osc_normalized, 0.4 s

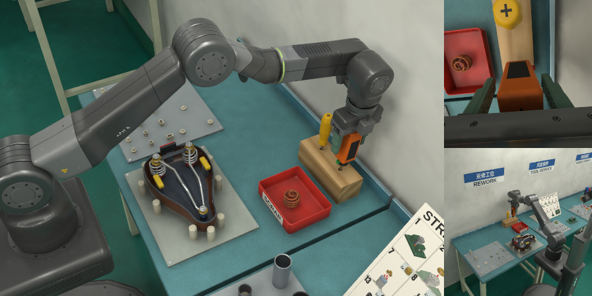R 791 -135 162, 0 7 -100, 100 -2 0, 66. Base. Camera 145 -737 1002, 31 63 -72, 89 -45 -1

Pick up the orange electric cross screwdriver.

[0.002, 0.017, -0.009, -0.040, 0.002, 0.007, 0.52, 0.000, 0.000, 0.000]
